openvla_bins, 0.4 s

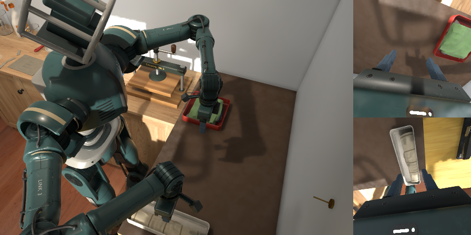R -22 283 814, -1 66 76, -32 71 -62, 50. L 115 19 1061, 1 65 76, 32 -72 62, 80. Base. Camera 1017, 1 -66 -75

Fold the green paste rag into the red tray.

done
